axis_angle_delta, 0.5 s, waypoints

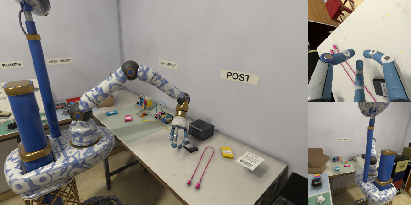R 410 -353 74, -49 -33 -80, 71 39 -59, 21, tips 0 -21 146, 15 9 146, -15 9 147. Base. Camera -145 -893 602, 57 74 -36, 79 -61 0

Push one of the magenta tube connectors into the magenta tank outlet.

position: -4.1 -13.3 -1.9; rotation: -0.30 0.82 0.49 9.6; gripper: 2.2; index: 0.0 0.0 0.0; middle: 0.0 0.0 0.0
base: 0.0 0.0 0.0
